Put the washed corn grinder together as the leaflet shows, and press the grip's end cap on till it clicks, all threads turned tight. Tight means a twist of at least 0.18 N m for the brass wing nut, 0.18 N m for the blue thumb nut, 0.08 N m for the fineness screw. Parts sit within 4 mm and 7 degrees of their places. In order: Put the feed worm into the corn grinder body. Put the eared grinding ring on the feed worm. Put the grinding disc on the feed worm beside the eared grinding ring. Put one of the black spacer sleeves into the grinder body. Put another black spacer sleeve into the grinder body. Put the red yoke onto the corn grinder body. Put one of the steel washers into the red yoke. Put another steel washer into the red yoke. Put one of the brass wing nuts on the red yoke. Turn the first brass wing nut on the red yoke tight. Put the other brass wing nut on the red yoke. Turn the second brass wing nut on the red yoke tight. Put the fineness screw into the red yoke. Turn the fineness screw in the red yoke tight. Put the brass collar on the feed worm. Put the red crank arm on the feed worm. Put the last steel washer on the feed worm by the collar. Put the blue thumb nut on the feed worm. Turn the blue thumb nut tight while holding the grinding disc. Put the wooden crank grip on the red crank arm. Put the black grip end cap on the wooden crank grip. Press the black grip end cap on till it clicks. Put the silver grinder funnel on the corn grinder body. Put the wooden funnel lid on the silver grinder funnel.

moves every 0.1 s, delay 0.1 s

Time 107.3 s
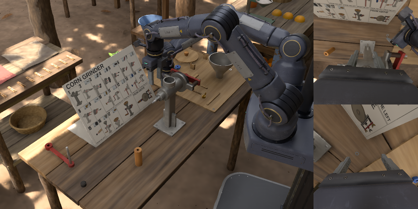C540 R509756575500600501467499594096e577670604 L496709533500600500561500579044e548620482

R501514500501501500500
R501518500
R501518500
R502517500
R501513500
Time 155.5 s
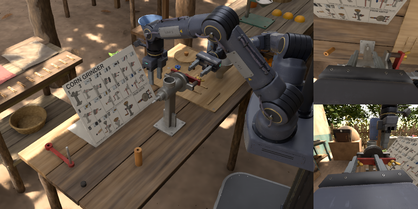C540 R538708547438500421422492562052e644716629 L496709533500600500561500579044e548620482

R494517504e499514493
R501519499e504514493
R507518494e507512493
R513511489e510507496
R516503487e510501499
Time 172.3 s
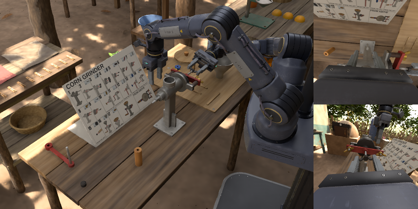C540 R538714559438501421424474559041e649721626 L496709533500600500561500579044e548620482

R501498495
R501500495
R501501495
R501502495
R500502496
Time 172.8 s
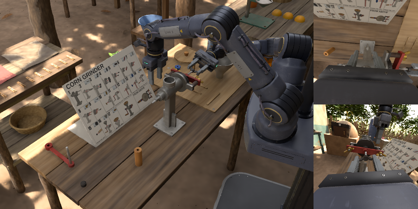C540 R538714559438500422424474560041e650722626 L496709533500600500561500579044e548620482

R499501497
R498500499
R499499501
R499498500
R500498499
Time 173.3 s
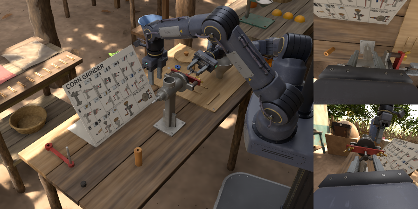C540 R538714558439501421424474559041e649722626 L496709533500600500561500579044e548620482

R501498499
hold
R501499499
hold
hold
R497499494
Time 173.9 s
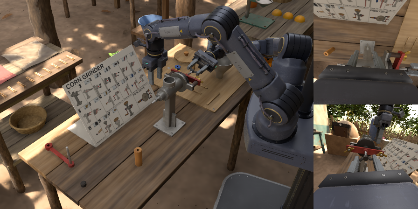C540 R538714558438501421424474560041e649722626 L496709533500600500561500579044e548620482

R493499489
R491500488
R493500490
R497499494
R499499497
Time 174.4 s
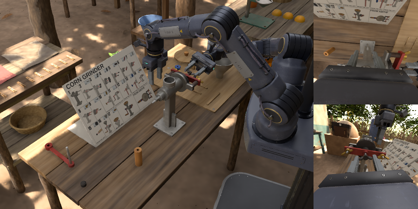C540 R535714554438501421424474559041e644722626 L496709533500600500561500579044e548620482

hold
hold
R499499499490501487500
R499499499479501474500
R499499499474501468500e497493503
R499499499476501470511e498499500
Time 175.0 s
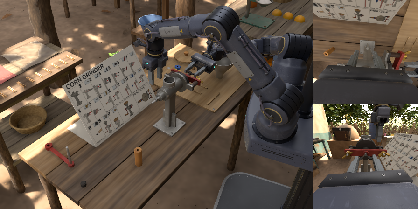C540 R535714554439501421421498561041e644719628 L496709533500600500561500579044e548620482

R498499499485501481500
hold
hold
R501497500500500500500
R498491505
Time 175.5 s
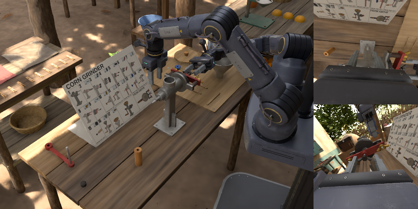C540 R534714554438501421426534558052e643718628 L496709533500600500561500579044e548620482

R494485509e495499500
R495488506e496502499
R498496503e499502499
Re500501500
hold
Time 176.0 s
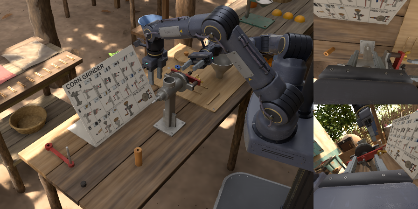C540 R532710556439501421426534558053e642718628 L496709533500600500561500579044e548620482

R499500502
R492501508
R485504515
R483513517500501500500
R487523513
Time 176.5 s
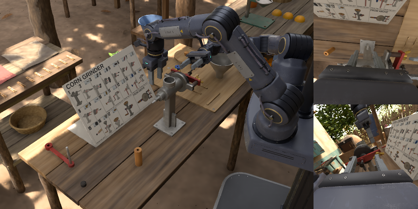C540 R529709559439499421426535557054e639719628 L496709532500600500561500579044e548620482

R498526504
R502520499
R508516494
R512512490e510504497
R515504487
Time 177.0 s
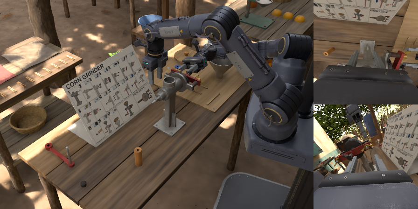C540 R527720562438500421426535558052e640726624 L496709533500600500561500579044e548620482

R515496487
R512488489
R509483491
R502480497
R495480503
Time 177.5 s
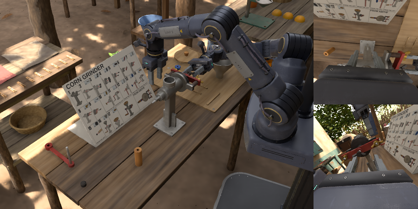C540 R533718557438500421426535558052e644723625 L496709533500600500561500579044e548620482

R489486508
R485493511
R485503511
R487510510
R493517505
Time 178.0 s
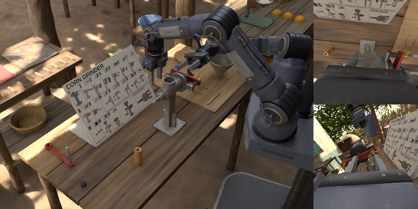C540 R527712561438500421426535558052e639720627 L496709533500600500561500579044e548620482

R500519500
R507518494
R512513490e510506497
R515504488
R515497487
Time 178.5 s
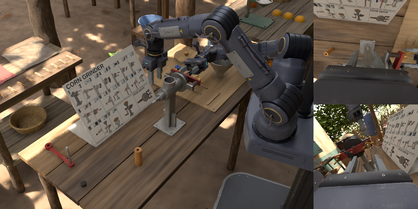C540 R528721560438500421426535558052e641726624 L496709533500600500561500579044e548620482

R513489489
R510483491
R502479497
R495480502
R489485507
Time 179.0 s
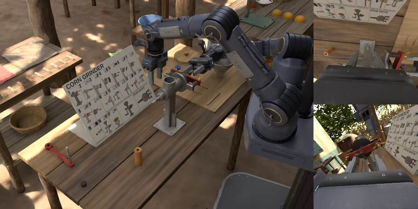C540 R533716556438500421426535558052e644722626 L496709533500600500561500579044e548620482

R486493511
R485502512
R487510510
R493516505
R498519501
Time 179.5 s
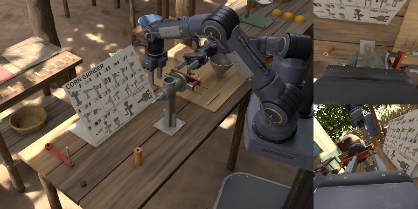C540 R526714562439500421426535558052e638721626 L496709533500600500561500579044e548620482

R505517495e505508496
R511514491
R515505487
R516498486
R513489489
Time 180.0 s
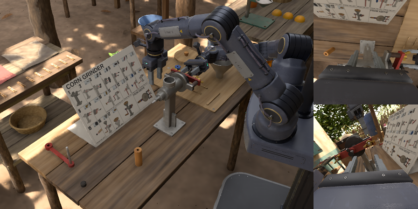C540 R530721559438500422426535558051e643726624 L496709533500600500561500579044e548620482

R510483491
R503480496
R497480502
R490485507
R486491510
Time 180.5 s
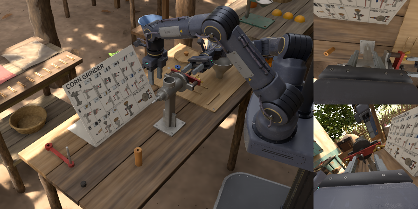C540 R531713557438500421426535558052e641720627 L496709533500600500561500579044e548620482

R485501511
R487509510
R492516506
R498519501
R505518495
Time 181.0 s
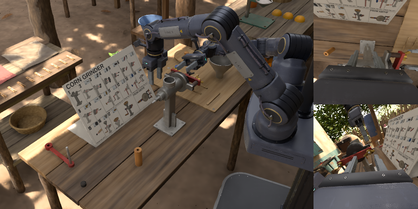C540 R525716562438500421426535558052e637723626 L496709533500600500561500579044e548620482

R510514491e509506496
R515506488e511501499
R516499487
R514490489
R511484490
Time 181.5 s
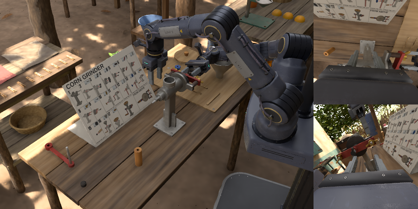C540 R530721558438500422427535558051e642726624 L496709533500600500561500579044e548620482

R506478494
R501474497
R494472502
R490476502
R487492504
